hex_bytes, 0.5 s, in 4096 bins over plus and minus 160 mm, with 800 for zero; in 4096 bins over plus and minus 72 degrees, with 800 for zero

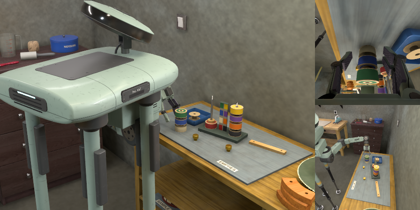R 74 798 1854, 38 87 -32, 65 0 76, 74. Base. Camera 866, 0 37 93, 100 0 0

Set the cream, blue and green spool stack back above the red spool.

7DE801845800800800616800800800
